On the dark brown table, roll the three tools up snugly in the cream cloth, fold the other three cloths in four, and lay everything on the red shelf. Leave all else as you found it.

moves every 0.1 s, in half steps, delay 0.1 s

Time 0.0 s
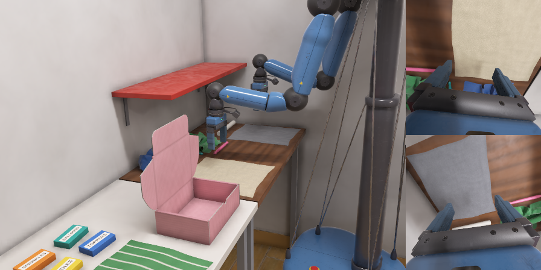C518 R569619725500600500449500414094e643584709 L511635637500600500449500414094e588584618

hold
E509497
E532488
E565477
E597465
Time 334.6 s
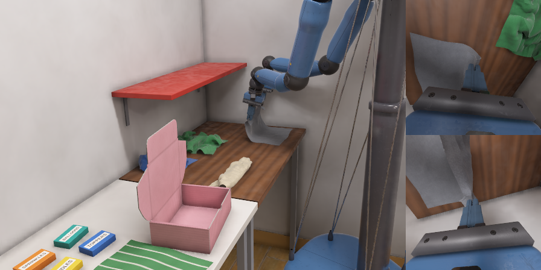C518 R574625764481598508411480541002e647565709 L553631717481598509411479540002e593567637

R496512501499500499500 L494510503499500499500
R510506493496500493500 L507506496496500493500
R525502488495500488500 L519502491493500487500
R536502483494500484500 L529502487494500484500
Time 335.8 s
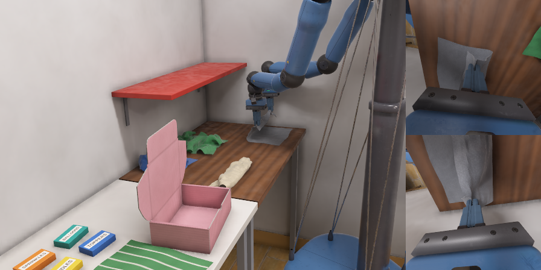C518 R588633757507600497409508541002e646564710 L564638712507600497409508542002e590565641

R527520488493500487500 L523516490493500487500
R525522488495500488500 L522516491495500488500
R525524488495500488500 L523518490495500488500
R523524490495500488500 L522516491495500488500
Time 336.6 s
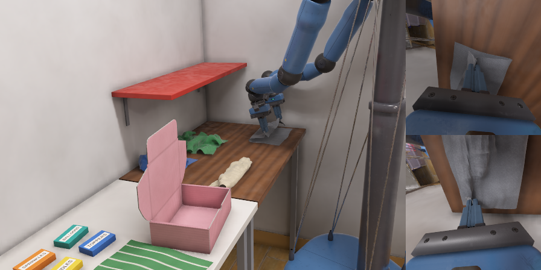C518 R600644752527595487413530540002e644563712 L574646708526596488413529540002e588563645

R523524490496500493500 L517516492498500491500
R522520491496500493500 L514514492497500494500
R517516492497500494500 L512510495497500494500
R512512495499500496500 L509506498497500494500
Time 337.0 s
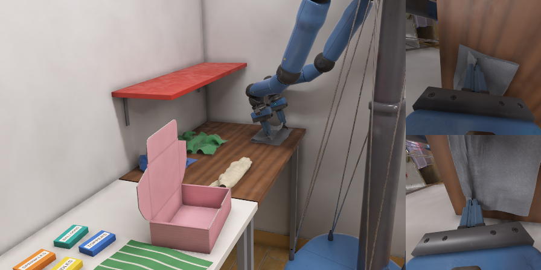C518 R605649750532593485415536539002e643562713 L577650706532594486415535539002e587562647

R507508496 L506504497
R503504497499500499500
hold
hold
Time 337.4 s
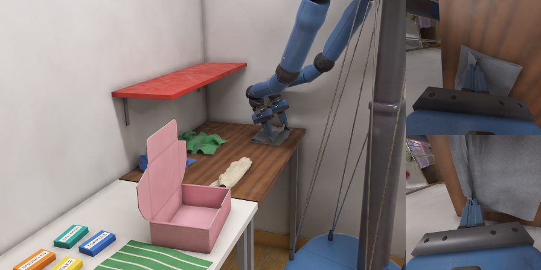C518 R606651749534593484416537539002e643562713 L578651706534593485416537539002e587561648

hold
R501500499501502499500 L500500500500502500500
R501500499503506500500 L500502500501506499500
R501500499503512500500 L500502500504512499500
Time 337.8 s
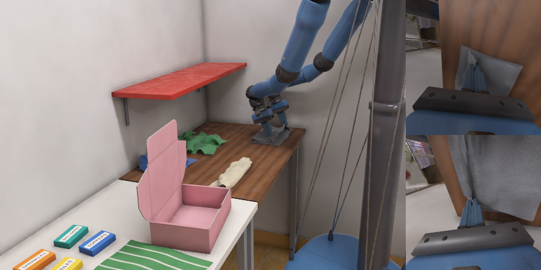C518 R606651749534593484416537540002e643562713 L578651706534593485416537540002e587561648

R500502500506518500500 L500502497506518500500
R500502500507522499500 L500502497507522502500
R500502497508524500500 L501502499507524502500
R499502499507524502500 L500502500507524502500
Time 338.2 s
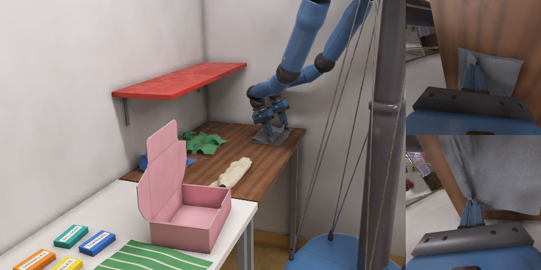C518 R606651749532593483423536553002e644563713 L578651705531594484423535553002e587562648

R500504500507524502500 L499504499508526500500
R500504500508524500500 L500504497508526500500
R501504499507526499500 L501504499507524502500
R501502499506526500500 L500502500506524500500
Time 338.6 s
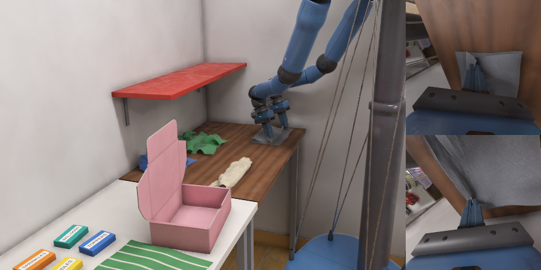C518 R606652749528595483436531570002e646564712 L578652705527595484436530571002e589562647

R500502500507526502500 L500502500507526499500
R500502500508524500500 L500502500508526500500
R501504499508524500500 L501502499508526500500
R500504497508526500500 L500502497508524500500
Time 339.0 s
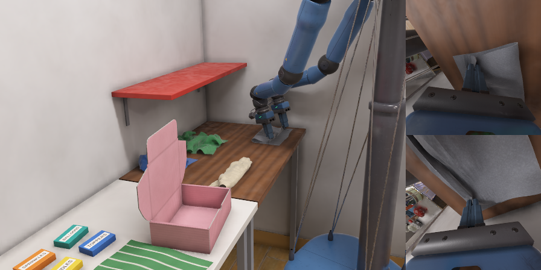C518 R606653749524596484449527582002e648565711 L578653705524596484449526582002e589563646

R500502500508526500500 L500504497507524502500
R500502500508524500500 L500504500507526502500
R500502500506524500500 L500502500508526500500
R500502500506526500500 L500502497508526500500
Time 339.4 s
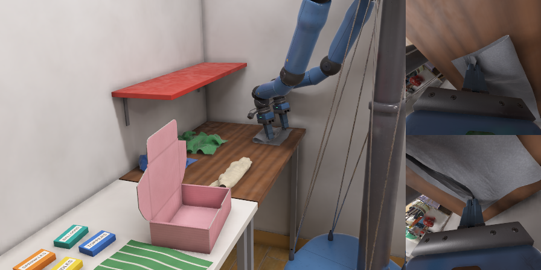C518 R606653748521597485468521592002e650566709 L578653705521597486468520593002e591564644

R500502503508526500500 L500504497506526500500
R500502503510524499500 L500504497506526500500
R500502503508524500500 L500504497507526502500
R501502501508526500500 L500504494507526502500
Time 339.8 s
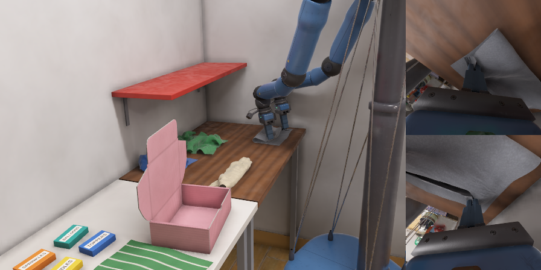C518 R606654748518597486484517597002e651567708 L579654706518598488484514598002e592565643

R503502503510526499500 L500504494506526500500
R501502504510526499500 L497504494506526500500
R501502507510526499500 L499504493504526502500
R501502507511526500490 L499504493504526502500
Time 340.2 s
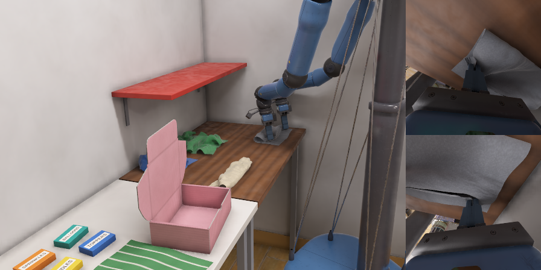C518 R606655748515598488506511599004e653568706 L579655706515598492506508600003e593566641

R501502507511526500500 L499504493504526502500
R503502506510526499500 L498504491504528502500
R502500509510524499500 L499506490504526502500
R502502509510516499500 L499506487501518501500
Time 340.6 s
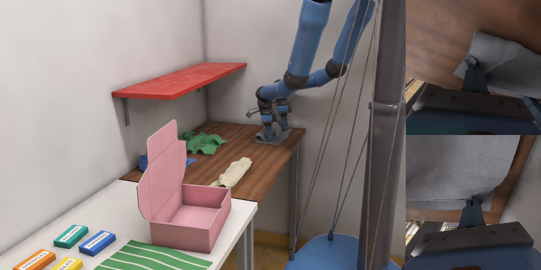C518 R606655748513599491524506597003e655569704 L579655707513599495524501597003e594567639

R502502509508506500500 L499506487500508503500
R502502511506492500500 L498506489499492501500
R504502510504480502500 L498506489497480503500
R502502509503476503500 L498504489496476504500
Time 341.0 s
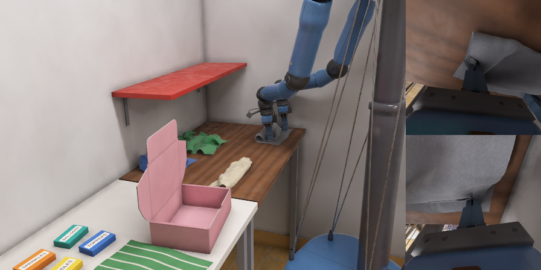C518 R606656748512599493522504598003e656569704 L579655707513599498521499598003e594567638

R504502507501474501500 L499504487494476503500
R504502507503474500500 L499504490494474503500
R502502509503474503500 L500506492496474504500
R501502507501474501500 L500506492497474503500
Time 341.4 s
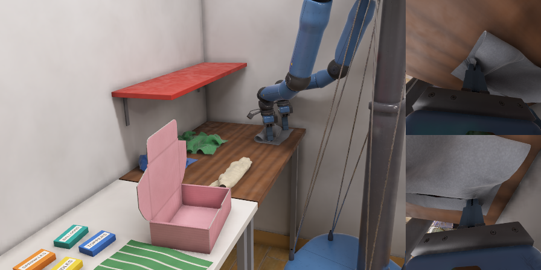C518 R606656748511599496502504600002e657569703 L578656706511599499502501600003e595568636

R501502504501472501500 L499504493497474503500
R501502504501472501500 L499506493497474503500
R501502504500476503500 L500506494497474503500
R501500504501484501500
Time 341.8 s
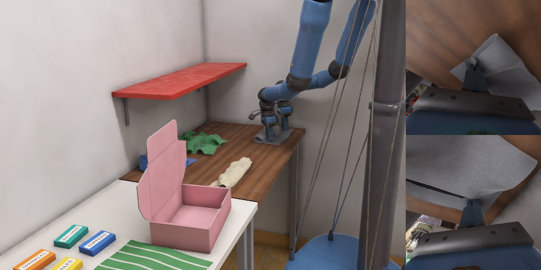C518 R606657749509600498480504598002e658570702 L578656706509600500480502598002e595568635

L502504496497494500500
hold
hold
R501500501499488501500 L500506497499488501500
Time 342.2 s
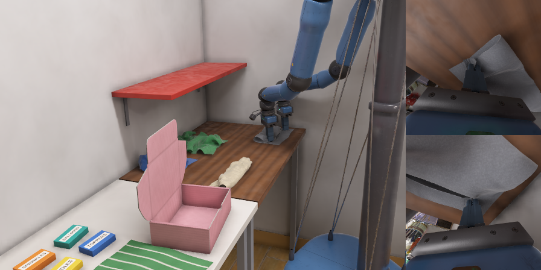C518 R606657749509600498478504597002e658570702 L578656706509600500478502597002e595568635

R501502501500476503500 L500506497499478501500
R501502501500474503500 L502506496497474503500
R500502500500474503500 L502506496498472504500
R499502501500472503500 L500506497500472503500
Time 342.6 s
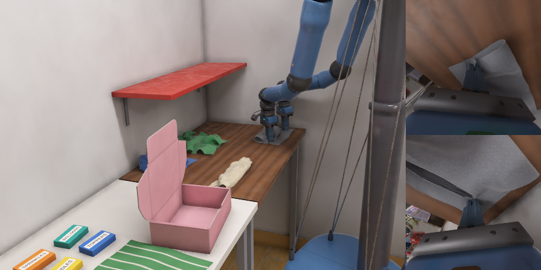C518 R606657749507600499463504593002e659570701 L578657706507600500463503593002e595568635

R500502500499472501500 L500506497499472501500
R500500500499474501500 L500504497497472503500
R500502500500474503500 L501504499499472501500
R500502500500474503500 L501504499499472501500
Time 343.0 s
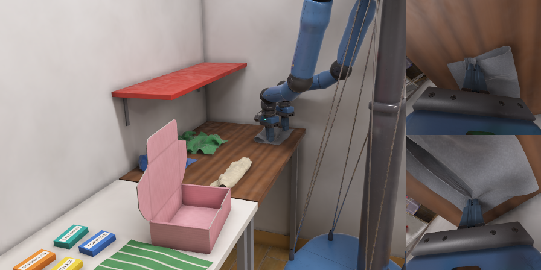C518 R606657749506600500444503583002e659570701 L578657706505600501445502584002e596569634

R500502500500474503500 L500504497500472503500
R500502500500474503500 L500506497500472503500
R499502499499474501500 L500506497499472501500
R499502499499474501500 L500506497499472501500
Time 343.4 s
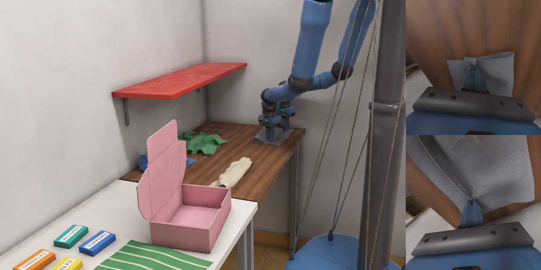C518 R606658749503600501429502570002e661571700 L578657706503600502430501571002e597569633

R500502500498474504500 L501506499499472501500
R500502500498474504500 L501506499499470501500
R500502500499474501500 L500506497497472503500
R500502500500476500500 L500506497499474501500
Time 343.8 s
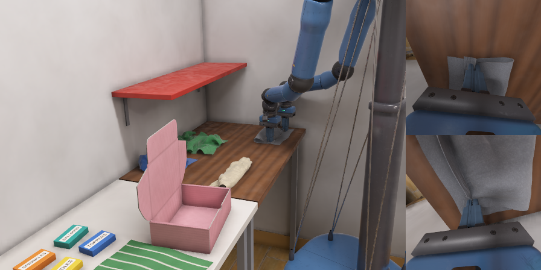C518 R606658749501600500416501554002e661571700 L578657706501600501416500555002e597569633

R500502500500480503500 L500508497499478501500
R500502500500486503500 L500508497499484501500
R500502500500492500500 L502506496500490500500
L502506496500494500500
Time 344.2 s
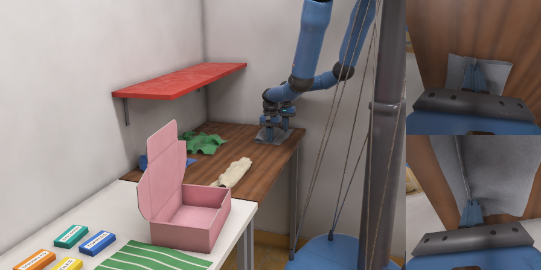C518 R606658749499600500410500543002e662571699 L578657706499600501410499544002e597569634

R501504499500500500511 L503508497500496500510
R506504497500500500500 L507508496
R510502496 L512506492499498499521
R510502496 L513506491
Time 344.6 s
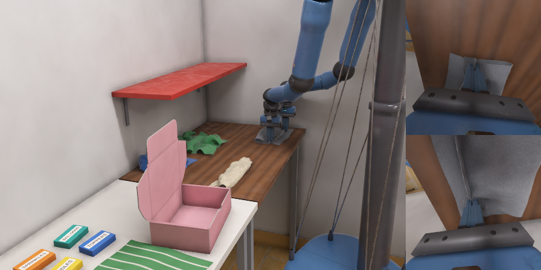C518 R606658749500600500409500542002e662571699 L578657705499600501409499542005e597569633

R506504497500500500514 L514506492499498499523
R504502499 L513504493
R506502497499502499506 L513506493500500500512
R507502499 L514506492
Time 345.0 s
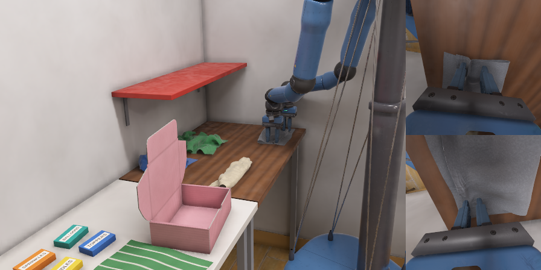C518 R608658748500600500409500541023e663571698 L581658704500600500409499542041e598570632

R507502499500500500500 L513506491
hold
L504506496
R501502499
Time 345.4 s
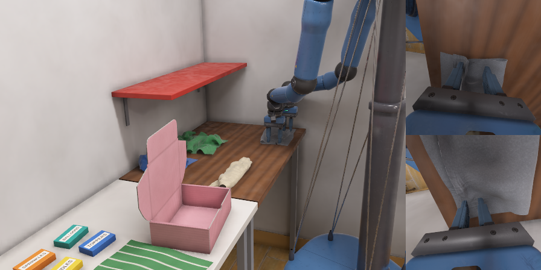C518 R609658748500600500409500541023e664572697 L583658703499600501409499542046e599570630

R501500499 L503504497
R501492499 L503496497
R500482500 L500484497
R500470500 L500470500
R500460500 L501460499
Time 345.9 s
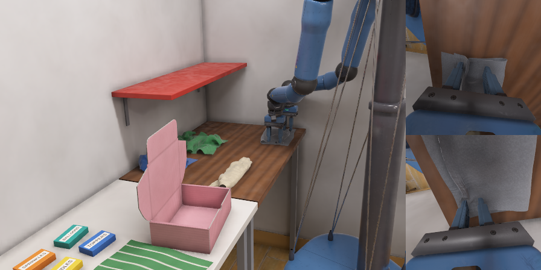C518 R609656748500600500409500541024e665572697 L583656703500600500409499542046e599570629

R500454500 L501456499
R500458500 L500458500
R500476500 L500476500
L500494500
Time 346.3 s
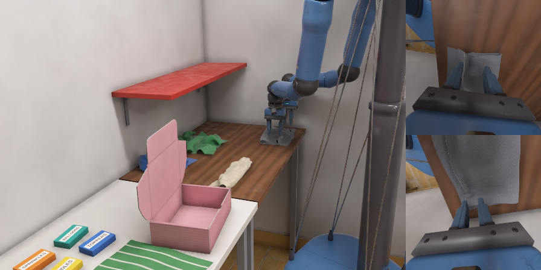C518 R609647748500600500409500542024e667572695 L583647703499600501409499542046e600571626

hold
hold
R499498499500498500500 L497498500500504500500
R500498497501494501497 L497496500501508499496
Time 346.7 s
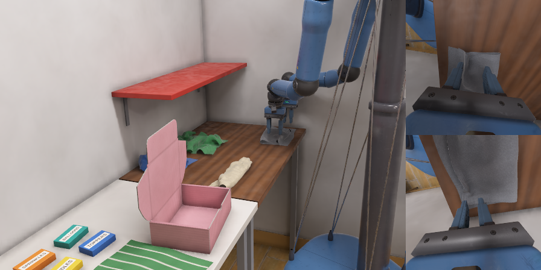C518 R609646748500600500409500541024e667572695 L583646703500600500409499542046e600571626

R499496496503490503500 L494496500500516497500
R499496493504486504500 L490496498499522499492
R499494490504480504500 L487494501500528497500
R498494489505478506496 L487494501500534497488
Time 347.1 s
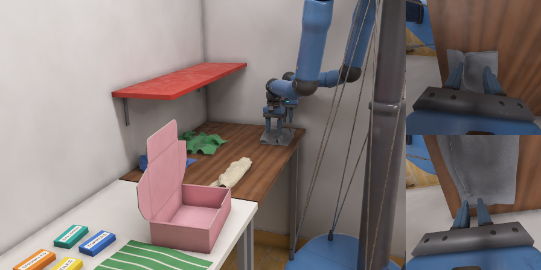C518 R609645747497600502406497533021e669573693 L581645703501600500416501555043e599571626

R496496487505478506500 L487494501500534497500
R498496486505476506500 L487494501500534497496
R496496484504476507500 L487496501500534497500
R495496483504478507495 L489496502499534499497
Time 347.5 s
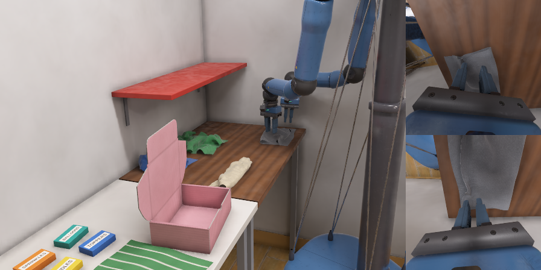C518 R608644744492600505401491515017e673573689 L578644703504600500434502575030e598571628

R497498481505478506500 L490498504499534499500
R494498481505478506500 L491498502500534497496
R495498480505478506500 L491500502500534497500
R495498480505476506497 L491498502500534497496
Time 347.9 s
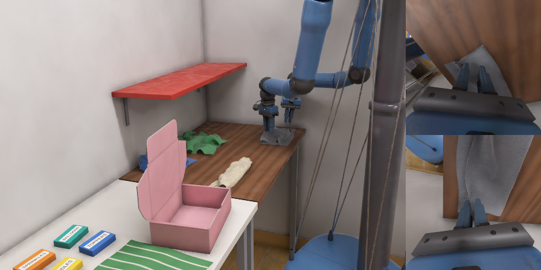C518 R607644740487599507401487498012e677573686 L576644704505600498456504590023e597570630

R495498480507472505500 L493500504500532497500
R494498479510470505500 L493502504502532496496
R494500476513468505500 L494502505502532496500
R495502474513468505500 L494504505502532496496
